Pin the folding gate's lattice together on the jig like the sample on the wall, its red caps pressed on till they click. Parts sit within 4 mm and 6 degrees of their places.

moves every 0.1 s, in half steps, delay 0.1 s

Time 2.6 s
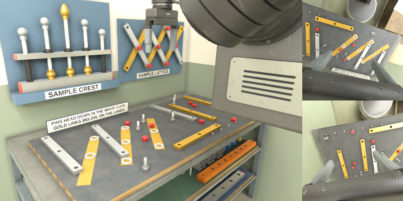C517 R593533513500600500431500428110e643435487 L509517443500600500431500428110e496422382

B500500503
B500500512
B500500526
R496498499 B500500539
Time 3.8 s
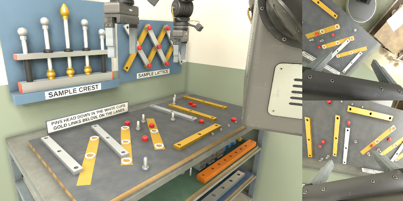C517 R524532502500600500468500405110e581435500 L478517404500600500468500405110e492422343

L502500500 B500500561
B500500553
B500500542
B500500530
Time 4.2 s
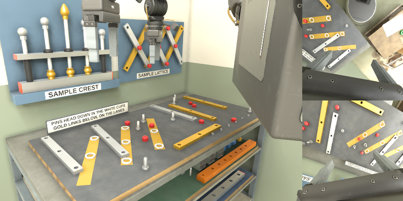C517 R501532491500600500484500401110e557435498 L471517386500600500484500401110e495422328

R505500503 L503500504 B500500516
R505500503
hold
L503498504
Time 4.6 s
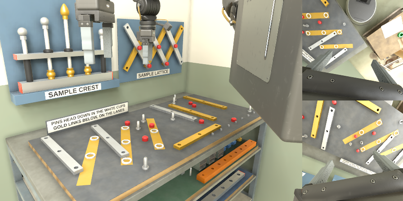C517 R497532489500600500486500401110e553435498 L471517383500600500487500401110e496422326

hold
R500500498
hold
hold
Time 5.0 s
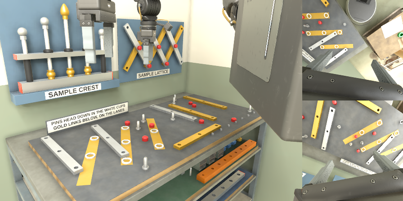C517 R497533489500600500486500401110e553435498 L471517384500600500486500401110e496422326

hold
L500500500
hold
hold
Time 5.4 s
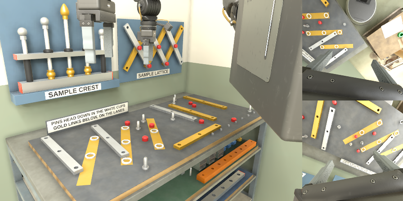C517 R498533489500600500486500401110e553435498 L471517384500600500486500401110e496422326

R500498500
R503496508
R505492517502498502500
R509486529505498503500e518490497
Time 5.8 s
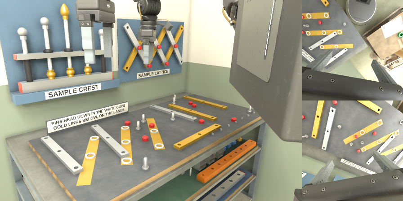C517 R498532491500600500487500401110e555435498 L471517384500600500486500401110e496422326

R515482538507498503500e526486496
R520476547509498503500e532486495
R524472555509496505500e538486495
R529470564511496504500e546484494
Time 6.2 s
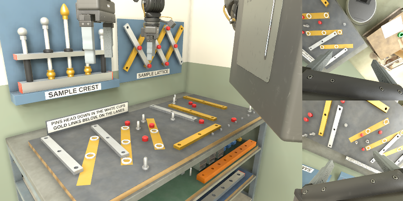C517 R502527500497600505489505401110e561432497 L471517384500600500486500401110e496422326

R539468570511496504500e552486495
R550466577511496504500e560488494
R559464581511496504500e566490493
R571466583511496502500e570494492
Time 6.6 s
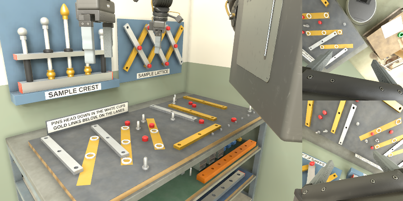C517 R511521516493599512491512401110e574430496 L471517384500600500486500401110e496422326

R581468583511498502500e576498493 L502498500
R591472580511498502500
R600480576509496503500
R612490572506496501500
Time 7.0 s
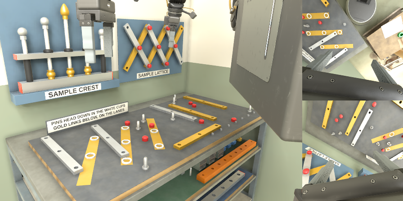C517 R529515533490598518494518402110e590431495 L471517384500600500486500401110e496422326

R619500567504496499500e588524491
R624512558502496500500e588534491
R626526545500496500500e586542491
R628536539e585546487
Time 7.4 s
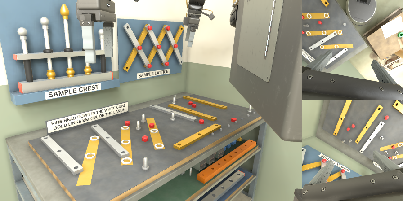C517 R554517545489598519497519402110e608437493 L471517384500600500486500401110e496422326

R636542537500504500500e583550486
R645548538502514500500e580554482
R649556531502520498500e576558481
R649568519499522496500e572562479
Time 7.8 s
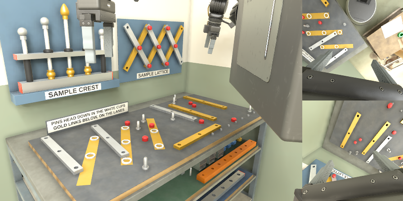C517 R582527553490597520490519402110e625449490 L471517384500600500486500401110e496422326

R643580506497520496500e566568480
R632588491495518495500e559568480
R620594477491516495500e551570481
R604596468489514496500e544570482
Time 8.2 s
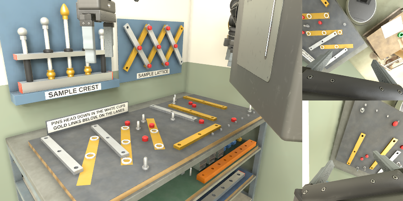C517 R610545552495598517478515404110e638463486 L471517384500600500486500401110e496422326

R589598460489512496500e536568484
R574592457487510494500e526560487
R563586456487506496500e522556488
R549578457487504496500e517554491
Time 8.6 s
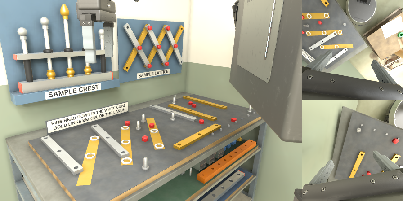C517 R626565544498600508472507404110e644476483 L471517384500600500486500401110e496422326

R538570459489504498500e513550492
R528558465491502497500e511540492
R523546470493500497500e507532493
R514532477494500499500
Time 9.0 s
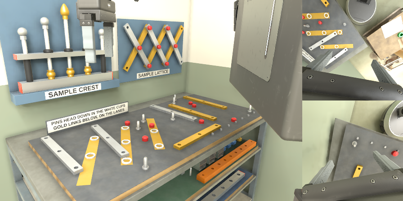C517 R633578537500600502470502404110e647485481 L471517384500600500486500401110e496422326

R507518484
R503506493
hold
hold
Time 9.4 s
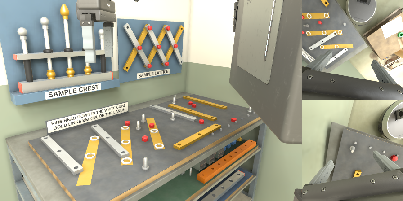C517 R634580535500600500470500405110e647487480 L471517384500600500486500401110e497423326

R500518500500500498460e495500509 L492502477500492500500
R500536500500500498460e488506512 L484500452500480500500
R498542500500500500460e492512514 L475500427500470500500
R500534500500502500460e493518509 L470502410500464500500
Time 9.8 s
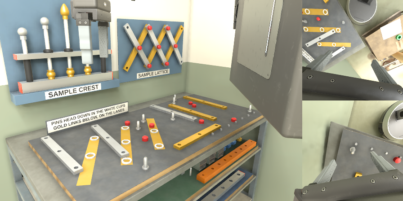C517 R634587535500600500470500405082e646488482 L468517376500600500499500400110e494421319

R500516500500502500460e497514505 L466498396500460500500
R502504498500500500460 L465498392500456500500
R502500498500500500473 L469500402500460500500
L471500414500464500500
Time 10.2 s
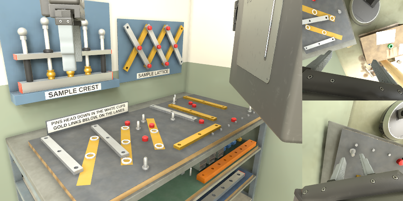C517 R634589535500600500470500405026e645490483 L461517355500600500528500404110e490420301

L479500437500474500500
L484500454498480500500
L492500477
hold
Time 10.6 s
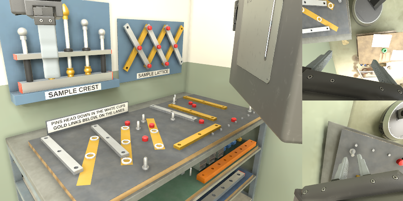C517 R634589535500600500469500405026e645490483 L458517344500600500542500409110e489421293

R500500500 L500500500500500500500
hold
hold
R500526498
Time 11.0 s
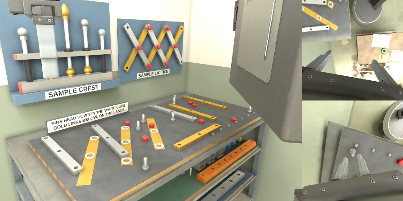C517 R634589535500600500469500405026e645490483 L458517344500600500542500409110e489421293

R500550498
R500550500
R500534502
R500516502
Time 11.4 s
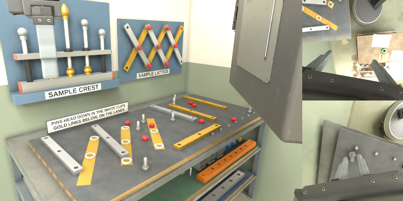C517 R634598535500600499469499405026e644496484 L458517345500600500542500409110e489421293

hold
R500498498
R500498498502498500474
R500500500
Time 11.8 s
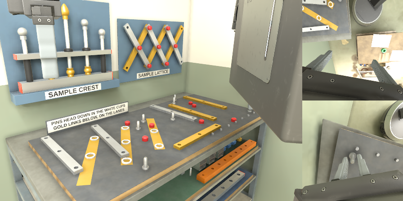C517 R634598535500600500470500405026e644496484 L458517344500600500542500409110e489421293

R500500500500500500500
hold
hold
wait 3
R498478500
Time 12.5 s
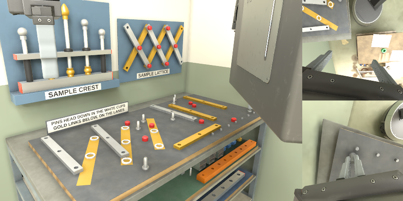C517 R634598535500600500470500405011e644496484 L458517344500600500542500409110e489421293

R494454501
R472438503500494500500
R442436504500488500500
R414448505500484500500
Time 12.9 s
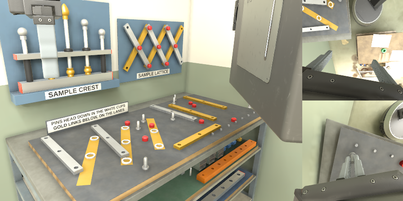C517 R630589535500600500472500404011e644488484 L458517344500600500542500409110e489421293

R395468506500480500500
R385486506498478500500
R385494504498478500500e459506544
R386498497500476500500e459512542
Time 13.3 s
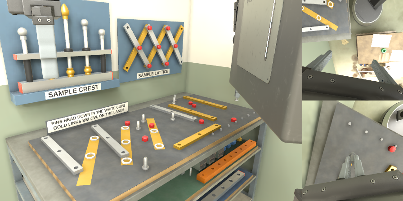C517 R609583536501600500486500401011e637486492 L458517344500600500542500409110e489421293

R387498491500476502500
R386500485500476502500
R387500479500476500500
R388498475500474500500e442508542
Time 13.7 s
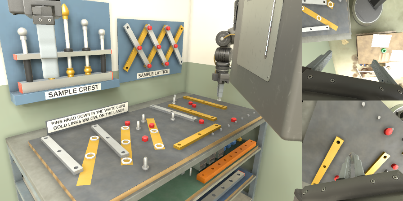C517 R586583534500600500503500400011e626488500 L458517344500600500542500409110e489420293

R389498471500472500500e436498542
R392498462500472500500e428490539
R396500453498472500500e427496537
R399500446498472500500
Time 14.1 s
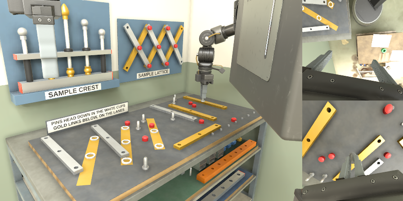C517 R563583527501600501523500403011e612487508 L458517345500600500542500409110e489420293

R402498440500472500500
R407500433500472500500
R412500426500472502500
R419500421500472502500
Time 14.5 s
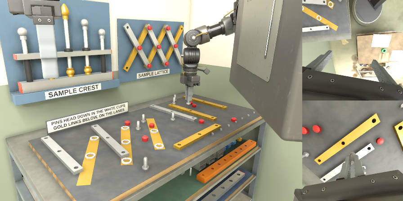C517 R543583514501600500542500409011e596489514 L458517344500600500542500409110e489420293

R424498416498472500500
R429498409498472500500
R435498404500472500500
R442500400500472500500
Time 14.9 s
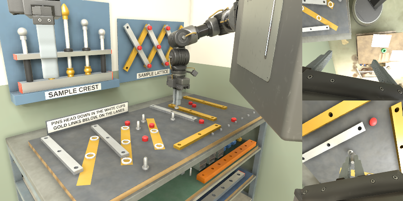C517 R528583496500600500559500419011e577491516 L458517344500600500542500409110e489420293

R446500400500474500500e390512499
R454500396500474500500e383508490
R457498394500476500500e375504481
R463500391498476500500e371496472
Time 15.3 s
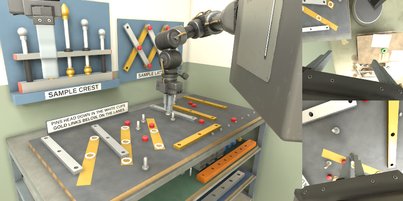C517 R518583475500600501573501432011e553493514 L458517345500600500542500409110e489420293

R466500388498476500500e358484456
R473502389500478500500e355482446
R477508390500478498500e358496429
R481518400500480498500
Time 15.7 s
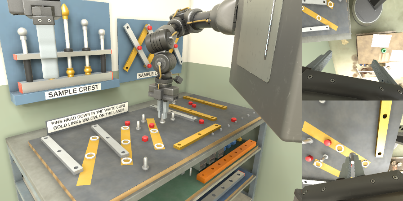C517 R511584452500600501583501445011e524491503 L458517344500600500542500409110e489420293

R486526417498484500500
R492530444498490500500
R497530470
R500520488
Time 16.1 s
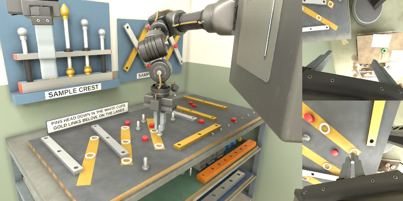C517 R509589437500600500588500453011e510497492 L458517344500600500542500409110e489420293

hold
hold
hold
R500516500
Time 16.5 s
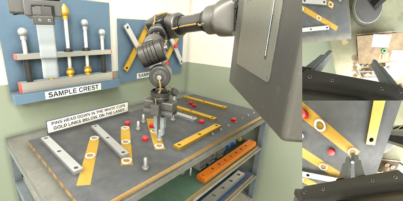C517 R509591436500600500588500453011e509498492 L458517344500600500542500409110e489420293

R500532500
R500534502
R500522500
R500516500
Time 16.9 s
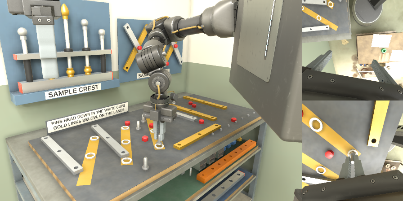C517 R509597436500600500588500453011e510503491 L458517345500600500542500409110e489420293

R502512498
R502508500
R500502500
hold
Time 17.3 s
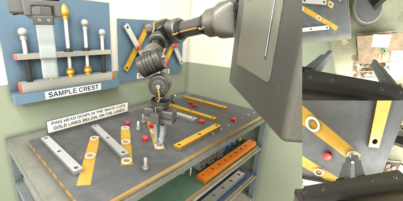C517 R509598436500600500588500453011e510504491 L458517344500600500542500409110e489420293

hold
R500500500500498500510
hold
hold
hold
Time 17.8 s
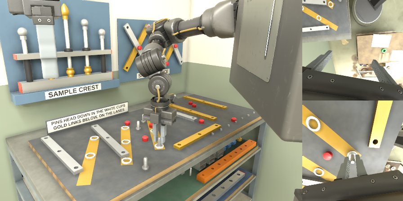C517 R509598436500600500589500454021e510504491 L458517344500600500542500409110e489420293

R498488502
R495470507500502500500
R486454525500504500500
R476452547500506500500e534446533
